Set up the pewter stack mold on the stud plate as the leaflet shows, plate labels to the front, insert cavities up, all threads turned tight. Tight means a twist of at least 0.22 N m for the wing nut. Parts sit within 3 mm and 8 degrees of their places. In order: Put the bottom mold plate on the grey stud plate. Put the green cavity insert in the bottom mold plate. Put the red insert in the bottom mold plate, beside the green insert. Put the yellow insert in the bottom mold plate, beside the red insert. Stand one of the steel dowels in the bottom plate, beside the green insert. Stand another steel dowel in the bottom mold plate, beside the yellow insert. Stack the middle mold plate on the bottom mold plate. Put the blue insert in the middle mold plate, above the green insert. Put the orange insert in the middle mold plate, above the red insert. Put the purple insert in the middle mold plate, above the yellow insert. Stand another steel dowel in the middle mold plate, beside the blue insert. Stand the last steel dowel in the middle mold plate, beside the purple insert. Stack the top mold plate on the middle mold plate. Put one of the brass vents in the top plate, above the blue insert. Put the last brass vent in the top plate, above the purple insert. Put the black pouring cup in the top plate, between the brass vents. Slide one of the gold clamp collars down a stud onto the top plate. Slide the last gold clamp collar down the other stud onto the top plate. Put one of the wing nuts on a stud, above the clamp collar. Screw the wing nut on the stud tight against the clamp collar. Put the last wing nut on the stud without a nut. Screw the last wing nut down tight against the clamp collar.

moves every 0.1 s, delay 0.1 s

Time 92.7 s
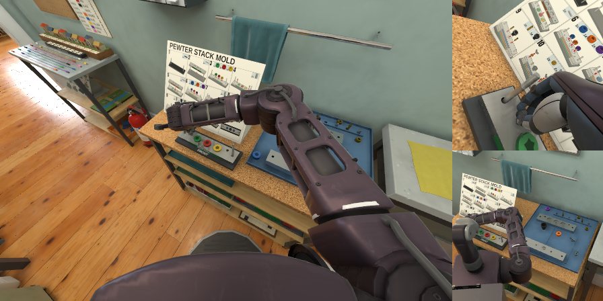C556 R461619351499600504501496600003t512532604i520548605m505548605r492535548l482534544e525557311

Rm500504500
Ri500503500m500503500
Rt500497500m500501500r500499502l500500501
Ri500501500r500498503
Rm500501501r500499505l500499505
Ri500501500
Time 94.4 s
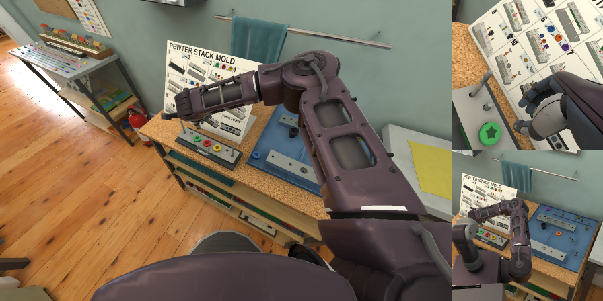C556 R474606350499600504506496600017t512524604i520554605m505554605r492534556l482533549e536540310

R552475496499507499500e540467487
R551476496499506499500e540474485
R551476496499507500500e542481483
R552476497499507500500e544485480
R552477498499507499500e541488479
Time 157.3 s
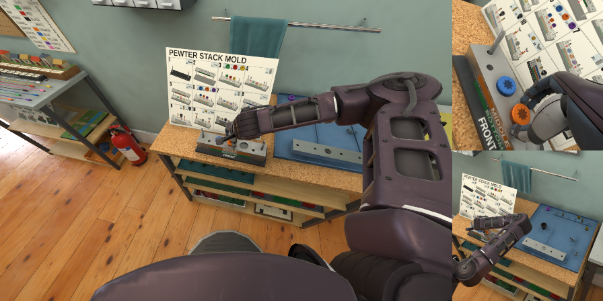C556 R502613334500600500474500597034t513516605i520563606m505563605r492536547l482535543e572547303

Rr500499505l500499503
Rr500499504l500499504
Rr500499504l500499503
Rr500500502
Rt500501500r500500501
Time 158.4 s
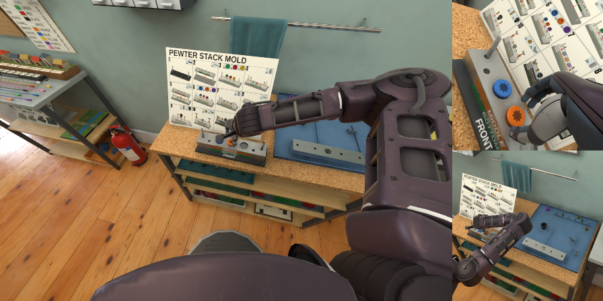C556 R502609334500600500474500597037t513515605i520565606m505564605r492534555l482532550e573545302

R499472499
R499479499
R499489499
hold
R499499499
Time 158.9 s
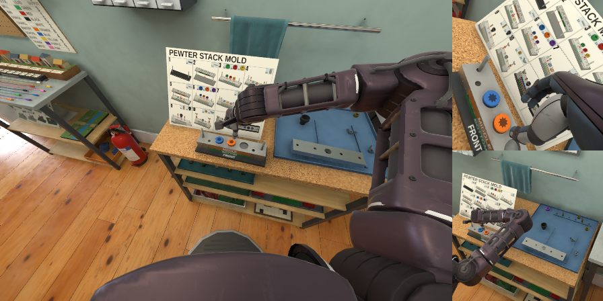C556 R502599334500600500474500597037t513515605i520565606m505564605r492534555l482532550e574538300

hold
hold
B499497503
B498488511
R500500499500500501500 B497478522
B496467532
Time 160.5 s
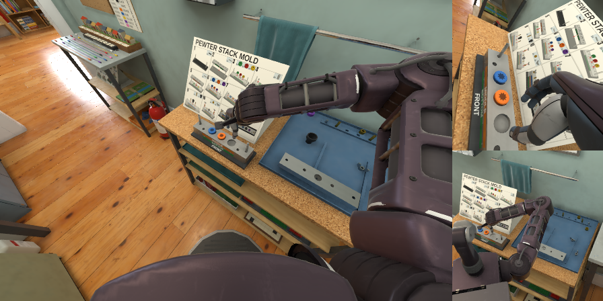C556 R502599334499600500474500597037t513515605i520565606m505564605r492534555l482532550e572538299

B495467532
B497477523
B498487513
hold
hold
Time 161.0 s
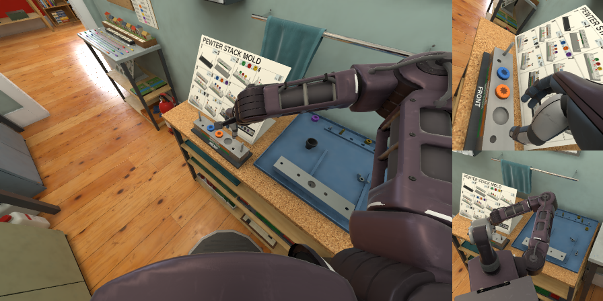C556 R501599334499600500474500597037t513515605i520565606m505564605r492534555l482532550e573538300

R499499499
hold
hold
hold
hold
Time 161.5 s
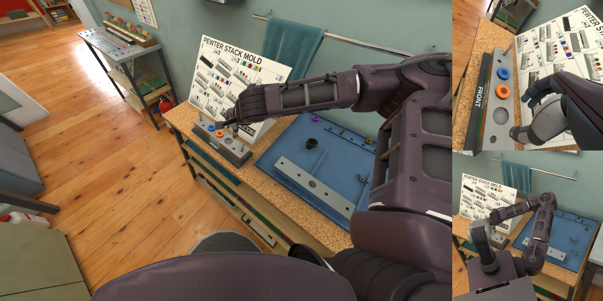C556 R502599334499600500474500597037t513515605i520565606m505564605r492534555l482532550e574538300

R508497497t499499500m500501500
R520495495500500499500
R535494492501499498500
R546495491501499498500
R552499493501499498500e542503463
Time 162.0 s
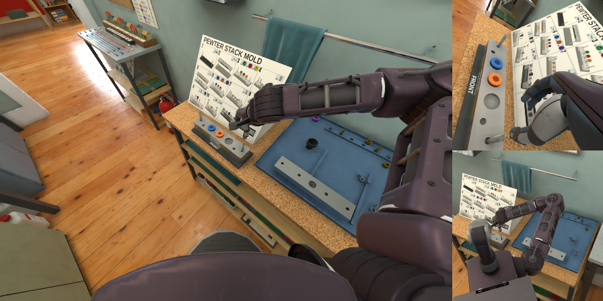C556 R513597332501600501473500596038t512514605i520565606m505565605r492534555l482532550e582538295

R553503495500499497500
R553504499501499497500
R553505502501499497500
R554507506501499497500
R553508510500499497500
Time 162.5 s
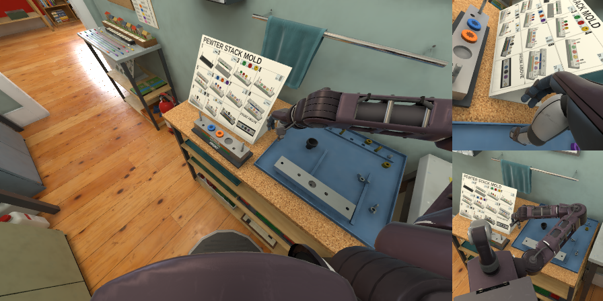C556 R541599331505600502471499596038t512514605i520565606m505565605r492534555l482532550e601542275

R552509515501499497500e514507473
R550510518501499496500
R548511523
R547512526501500497500
R544512530501499497500
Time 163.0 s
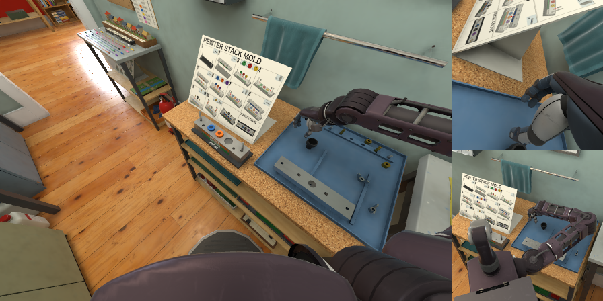C556 R567604341509600503470500595038t512514605i520565606m505565605r492534555l482532550e608547263

R541513533501499496500
R538513537501499496500
R536514539502499497500
R533514541502499497500
R530514542501499497500
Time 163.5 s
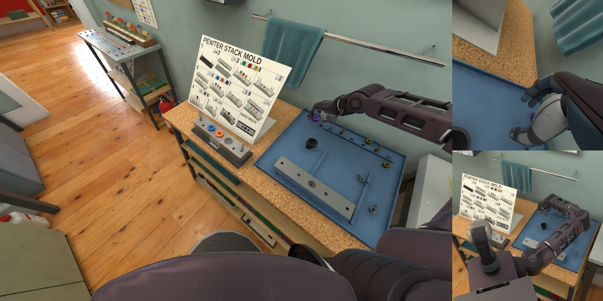C556 R589611359514599505468500595038t512514605i520565606m505565605r492534555l482532550e604548271

R525512540501499497500
R520510535
R514508526501500498500
R508506517
R502503508
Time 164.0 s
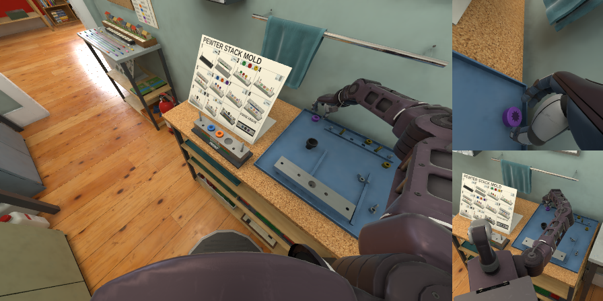C556 R601617376517598506467500595038t512514605i520565606m505565605r492534555l482532550e592557288

hold
R498499500
hold
hold
R499502499500501500500
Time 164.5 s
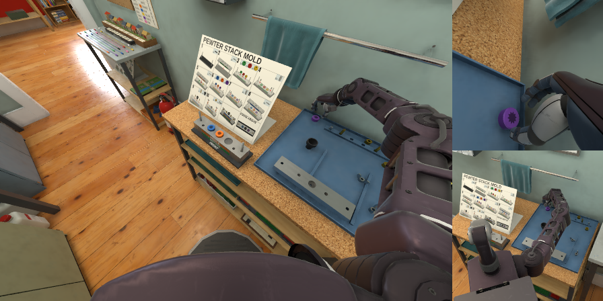C556 R601617378518598506467500595038t512514605i520565606m505565605r492534555l482532550e589559291

R499506498501503500500
R498508498501504500500
R498507498500503500500
R499503498500502500500
R499501499
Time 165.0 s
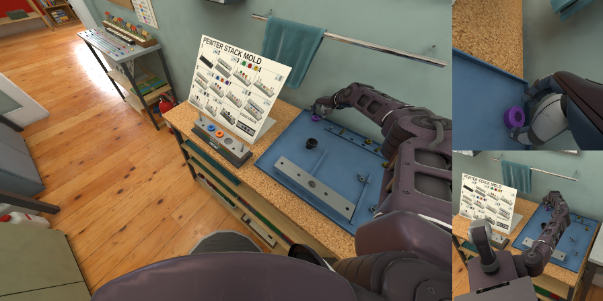C556 R601621377518598505472500596038t512514605i520565606m505565605r492534555l482532550e589560290

R499499499
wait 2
R499500498
R500502498
R500504499
R500504500
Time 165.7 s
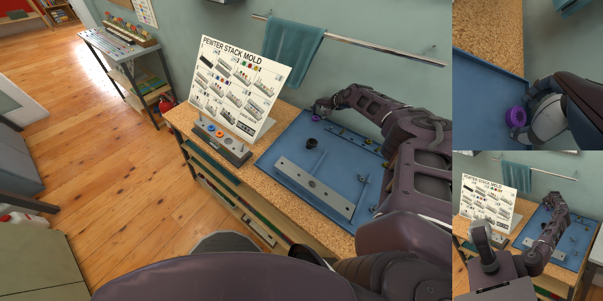C556 R601622377518598506472500596038t512514605i520565606m505565605r492534555l482532550e589560290

R500504500
R500505499
hold
R499501499500500499500
hold
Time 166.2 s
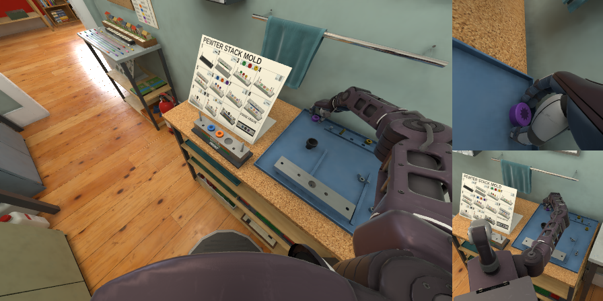C556 R602624377518598506472500596038t512514605i520565606m505565605r492534555l482532550e588562291

hold
hold
Rt500505500i500494500m500495500
hold
Rt500505500i500494500m500495500
Rt500505500i500494500m500495500
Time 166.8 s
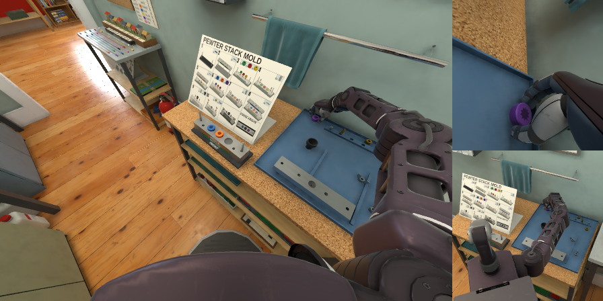C556 R602624378519598505472500596031t512517605i520560606m505561605r492534555l482532550e588562291

Rt500500499i500498500m500495500
Rt500501500i499498500m500499500
Rt501509498i499495499m500498499l501500499
Rt502517496i499492498m500496498r500500498l501500498
Rt502521494i499490497m500493497
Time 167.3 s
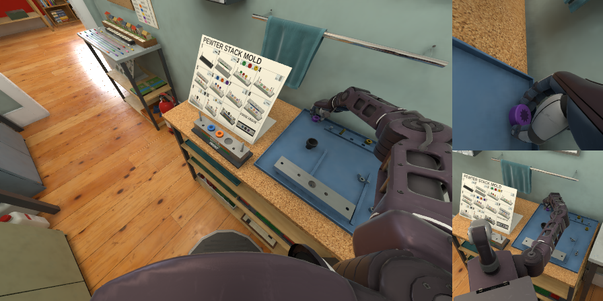C556 R602624378519598505472500596027t512518605i520557606m505558605r492534555l482532550e588562291

Rt502519495r500500497l501500498
Ri498489497m500492497l501500498
Rr500500498
Rr500500498l500500498
hold
Rr500500498l500500498
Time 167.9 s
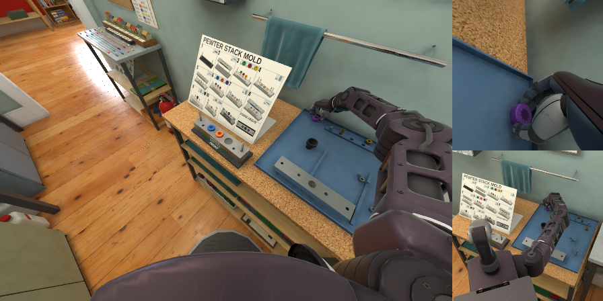C556 R602624378519598505472500596025t512520604i520557606m506558605r492534551l483533546e588562291

R499497498
R497489495r500501498l500501498e507487496
R493481490500501500500
R485477477500502500500
R476478464500503501500e531471466
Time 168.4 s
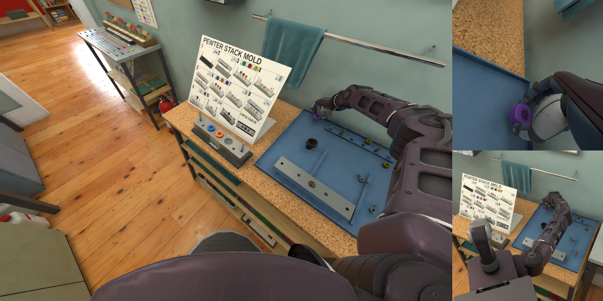C556 R600620375519598505473500596025t512520604i520557606m506558605r492534548l482533544e590558289

R469480457500504501500r499501499l500501500e529478463
R465481457500504500500
R463482459499504500500
R461482461499505501500
R458483463499505501500
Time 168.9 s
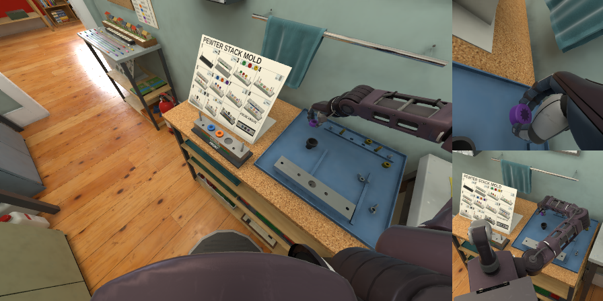C556 R584610355519598504480500598025t512520604i520557606m506558605r491535548l482534543e603547272

R455484466500505500500
R453486469500505500500
R452486473499505500500
R449487476499505500500e489488519
R447488480499505500500e483483527
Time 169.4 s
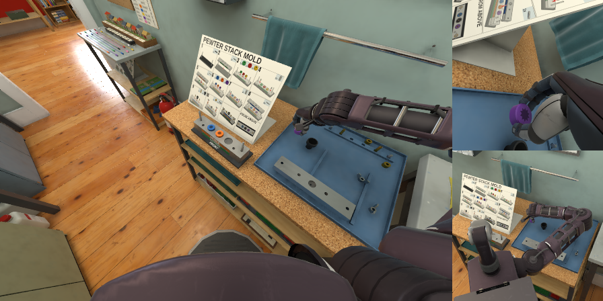C556 R561603339519598503489499599025t512520604i520557606m506558605r491535548l482534543e605545269

R445489484499505500500e474480535
R444490488499505500500e464476540
R443491493500504500500e454467541
R443492496500504500500e443462539
R443493499499505500500e436460533
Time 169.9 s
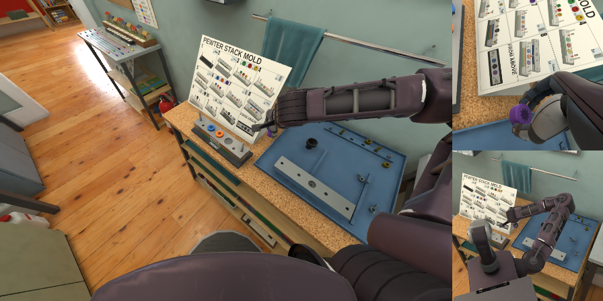C556 R533598332519598501497500600025t512520604i520557606m506558605r491535548l482534543e589533287

R444496502499505500500e431465527
R446505505500504500500e434481524
R450515507500504500500e437493521
R460524507500503500500e448507518
R470527506e463516515
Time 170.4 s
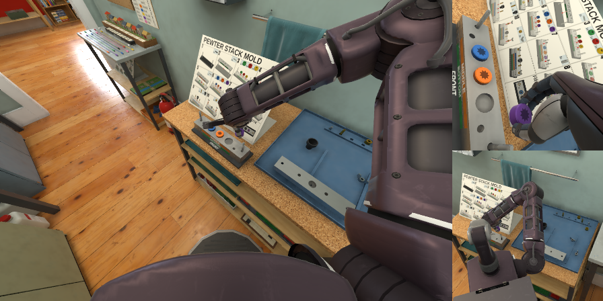C556 R506601335519598498505501600025t512520604i520557606m506558605r491535548l482534543e556520302

R481524504501501500500
R489518502e490520509
R495510500
hold
hold
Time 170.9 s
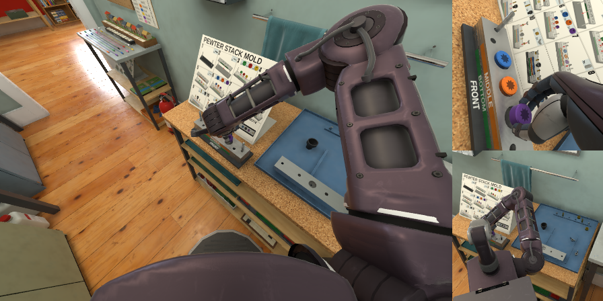C556 R499610337520598499507500600025t512520604i520557606m506558605r491535548l482534543e545528307

hold
R499500499500500501500
hold
R499501499
R499502499
R499504499
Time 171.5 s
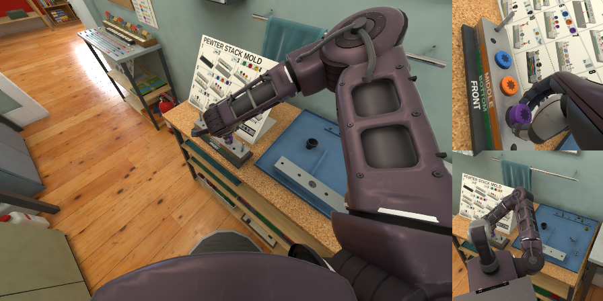C556 R499611337518598499507500600025t512520604i520557606m506558605r491535548l482534543e545529307

R499504499
R499504499
R500504499
hold
hold
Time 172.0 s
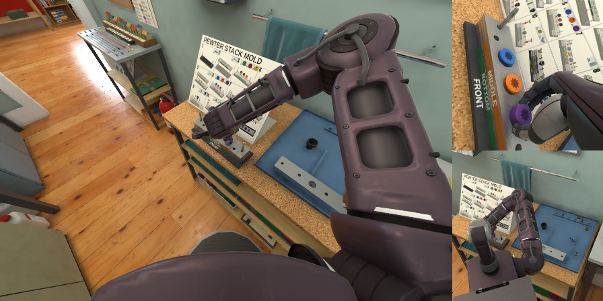C556 R499613337518598499507500600025t512520604i520557606m506558605r491535548l482534543e545530308

R499499499
hold
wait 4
Rt502511498i499494499m499495499
Rt500502500i500499500m500499500
Rt500498500i500502500m500502500
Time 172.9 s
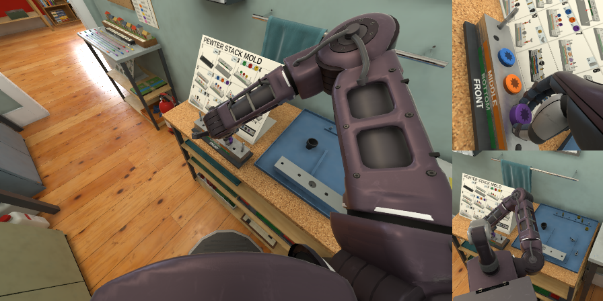C556 R499613337519598499507500600026t512519604i520557606m505558605r491535548l482534543e545530308

Rt500497500i500504500m501504500
Rt500495500i500508500m500506500r500500501l500500501
Ri500506499r500500503l500500502
Rt500498500i500503499r500499503l500499502
Rr500499506l501498503
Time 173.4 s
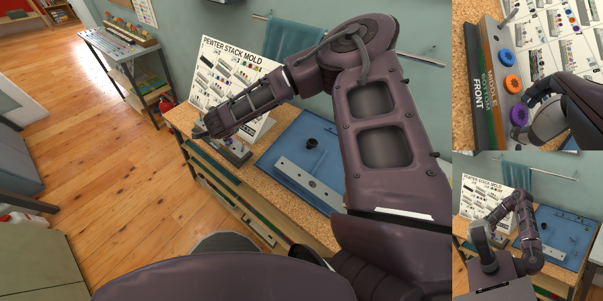C556 R499613337519598499507500600038t512514605i520565605m505564605r491535550l482534545e545530308

Rl501498503
hold
hold
Rr500500501l500500501e503504501
Rl500500501e509514503
Re514522504
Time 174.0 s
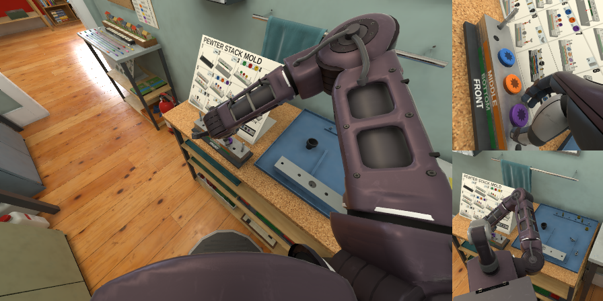C556 R499613337519598499507500600038t512514604i520565605m505565605r491534555l482532548e545531308

Rl500501501e514523503
hold
hold
hold
R502490499e502488497
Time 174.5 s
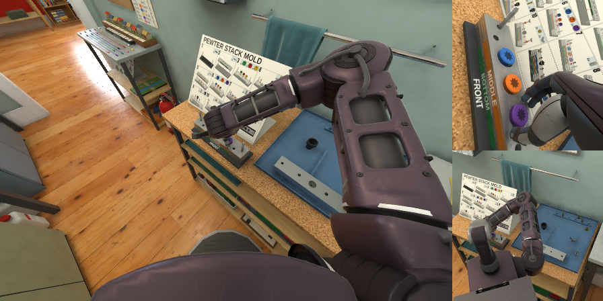C556 R499613337518598499507500600038t512514604i520565605m505565605r491534555l482533550e550538309

R507479498500501500500t501506500i500494500m500494500e503474493
R516469497501503501500t501503500i499499500m500499500e509458486
R527464496501505501500t501508499i499497500m500496499r500500499l501500499e515453480
R539468496501506501500t500504500i500496500m500495500r501500500l501500500e529463477
R547476496501507502500t500504500m500495500e540478476
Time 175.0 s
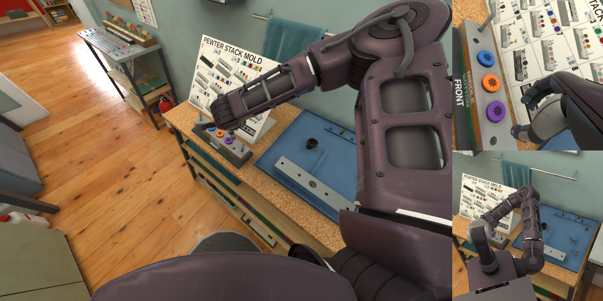C556 R506602336517598499510499599031t513518604i520562605m505562605r491534555l482533550e554524304

R552486498501509502500t500503500i500496500m500496500r500500501e546492477
R555494499501510502500t500501500m500499500e546501477
R555500501501510502500t500506498i499497499m500497499r499500499e545506476
R554503502501509502500t500502500i500497500m500498500r500500499e545514475
R553505504501509501500t500504499m500498499
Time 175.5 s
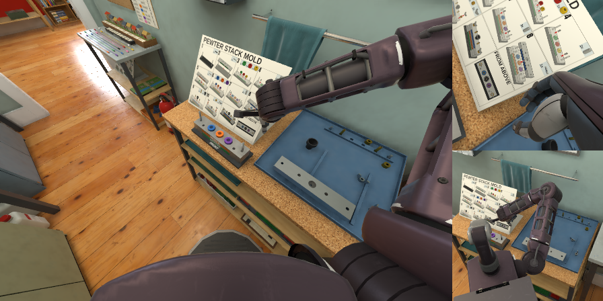C556 R532595335513599499526498597020t513524604i520556605m505556605r492534556l482533550e576519291

R554508506502509501500t501509498i500496499m500495499r500500498l500500498
R553510508502509502500t500500501i500499500m500499500r500500501l500499500
R552511509501510502500t500505499i500497499m500497499r500500499l500500499e532527476
R552512511501510502500t499494502i500502501m500503501r500500501l500500501e529534477
R551513513501509502500e524534479
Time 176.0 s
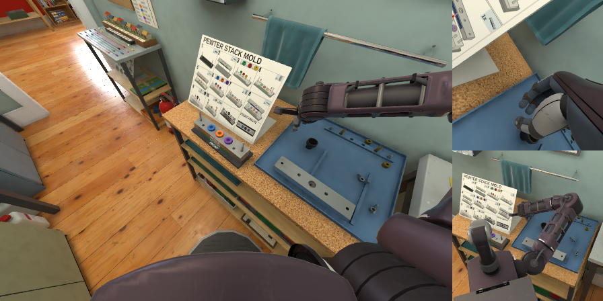C556 R560600339508600499541497591010t513529603i520552605m505552604r492534555l482533549e596530278

R551514515501509502500e518530482
R550514516501509502500e512525487
R549514517501509501500t500499500e507520493
R549514519501509501500e503518499
R548515521501509502500
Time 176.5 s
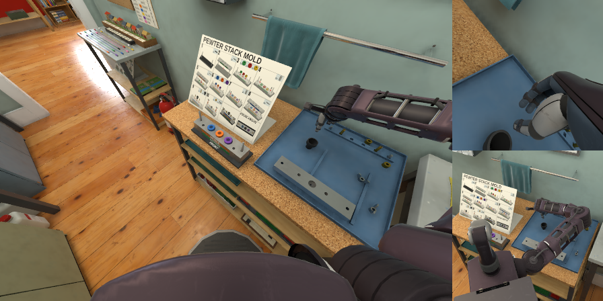C556 R586607347504600499555499583017t512525605i520554605m505554605r492534555l482533550e604544270

R546516522501509502500
R540514521502508502500
R534512519502507501500
R524509514501505501500
R514505510501503500500
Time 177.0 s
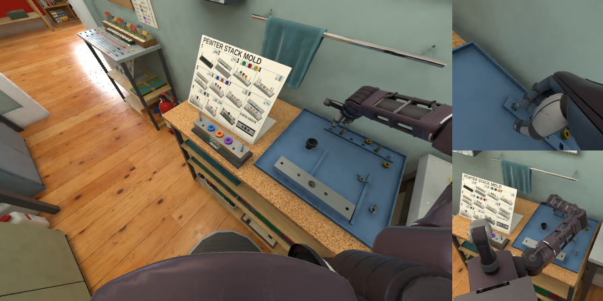C556 R609615357500600499567500574017t512524605i520554605m505554605r492534555l482533550e602550275

R506502506
hold
hold
hold
hold
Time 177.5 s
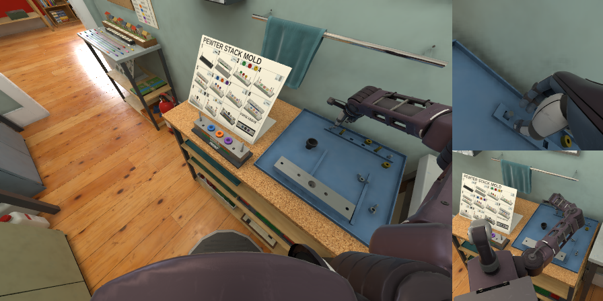C556 R614617360500600500569500572017t512524605i520554605m505554605r492534555l482533550e600551278

hold
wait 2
R497505503
R495512506
R495514505
R498511502
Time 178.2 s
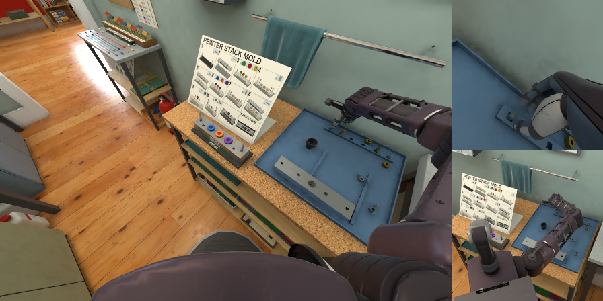C556 R613619361500600500569500572017t512524605i520554605m505554605r492534555l482533550e599552280

R499506500
R499502499
hold
Rt500506500i500495500m500496500
hold
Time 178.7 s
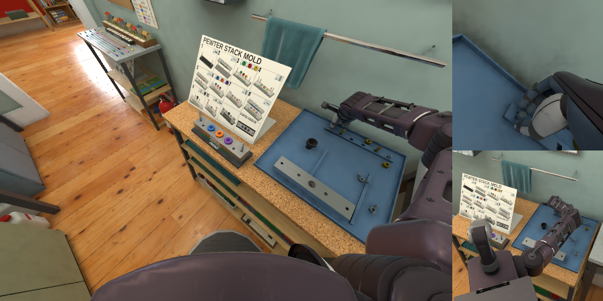C556 R612623362500600500569500572017t512524605i520554605m505554605r492534555l482533550e598554281

Rt500506500i500495500m500496500
Rt500505500i500495500m500495500
Rt500505500i500495500
Rt500501500i500494500m500495500
Rt500505498i500498499m500499499
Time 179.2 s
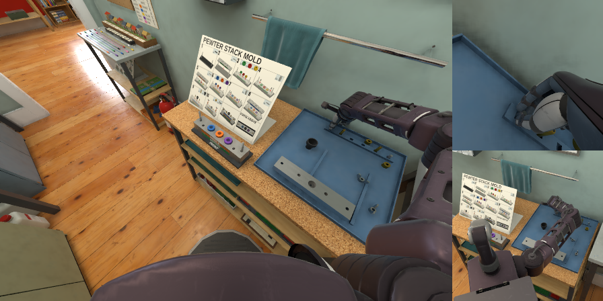C556 R612623362500600500569500572004t512531605i520547606m505548605r492534555l482533550e598554281

Rt501510496i499497498m500498498r500500498l500500499
Rl501500498
Ri499496498m500496498r500500497
Rt501508498l501500498
Rm499495498r500500498l500500498
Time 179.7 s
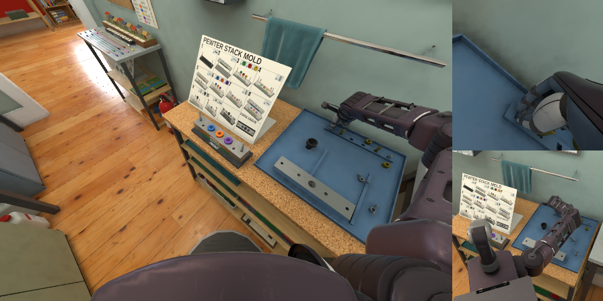C556 R612623362500600500569500572002t513533604i520547605m506549605r492534553l483533548e598554281

hold
Ri499496499r500500498l500500498
R499493499
R499483499
R494472498m500497499r500501499l500501499
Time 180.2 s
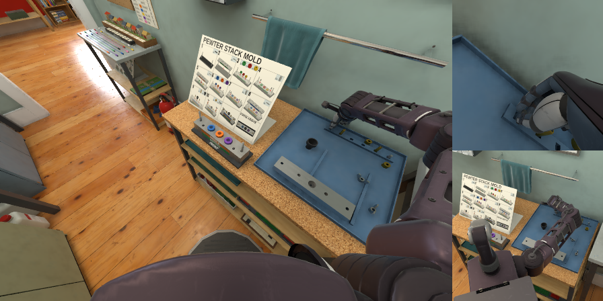C556 R612621361500600500569500572001t513533605i520547606m505548605r492534550l482533545e598554280

R485464495e505482492
R474461492500498500500
R463464489500497500500r499501499l500501499
R456468487500497500500
R453469487500497500500
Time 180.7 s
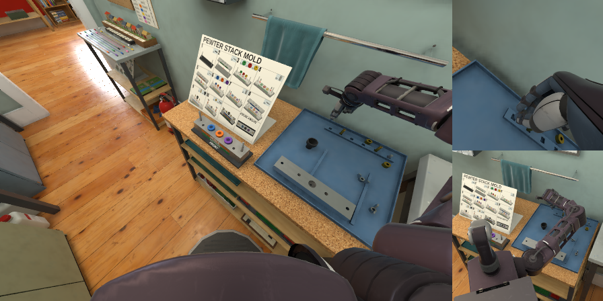C556 R601604358500600501567499574001t513533605i520547606m505548605r491535549l482534544e601546276

R452469488500497500500
R452470489500496500500e495484504
R451470490500496500500e491478507
R450470491500496500500e486471510
R450471491499497500500e481464511
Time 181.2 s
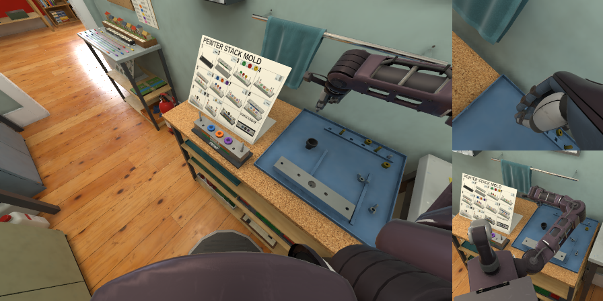C556 R577588353501600502563498578001t513533605i520547606m505548605r491535549l482535544e599538276

R450471492499497500500e477462511
R450472493500496500500e473462511
R449473495500496500500e470462510
R449478496500496500500e466466511
R446488496500496500500e462472514
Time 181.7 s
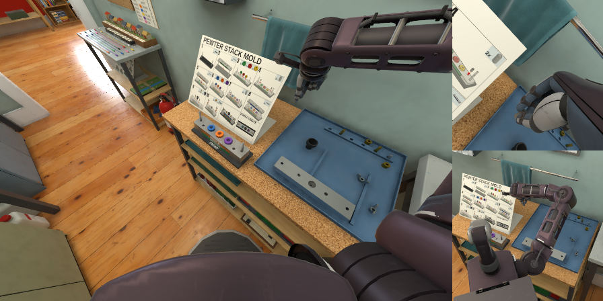C556 R552575350501600502557498582001t513533605i520547606m505548605r491535549l482535544e587519282

R445500497500496500500e460479516
R446510499500496500500e460488520
R446516500500496500500e460498523
R446517502501496500500e460504523
R446518502501496500500e458507522
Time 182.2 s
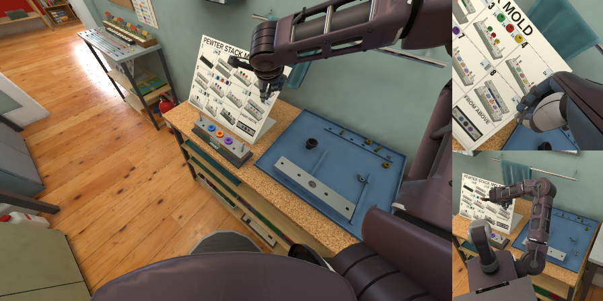C556 R524577350502600502552497586001t513533605i520547606m505548605r491535549l482535544e567510291

R446519503500496500500e457509520
R447519504500497500500e456512518
R447520505501496500500e456515516
R448520506501496500500e456518514
R448520508501496500500e455522512
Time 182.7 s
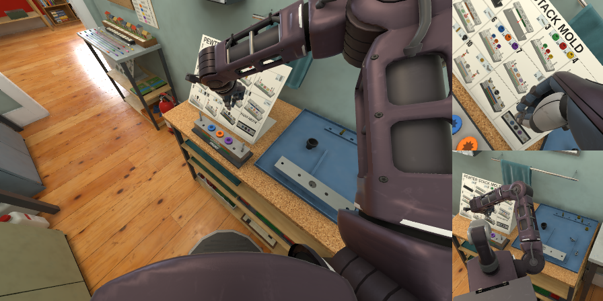C556 R497588352502600503546497589001t513533605i520547606m505548605r491535549l482535544e544516302

R450521508501497500500
R453523508501497500500e464535510
R462527507501497501500e475542511
R478532505e488543510
R490531502e496538508
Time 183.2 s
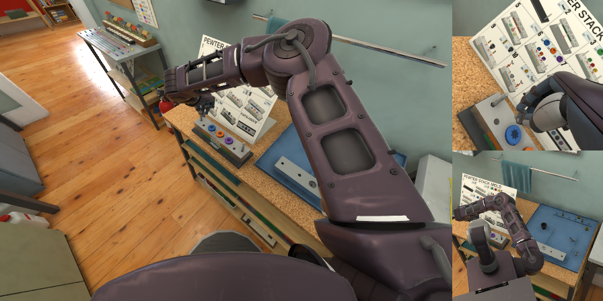C556 R475600357502600503541496591001t513533605i520547606m505548605r491535549l482535544e524531307

R497524500501499500500e502531506
R500514500e503520504
R501507499
hold
hold
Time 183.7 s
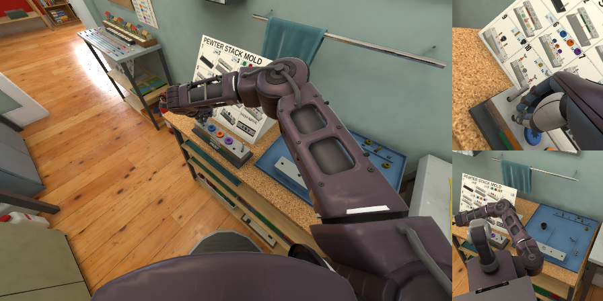C556 R473610357502600504540496591001t513533605i520547606m505548605r491535549l482535544e523545310

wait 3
R500499499
hold
hold
R500500499
R500501499
R500502499e501506501
R500503499e502507501
R500503499
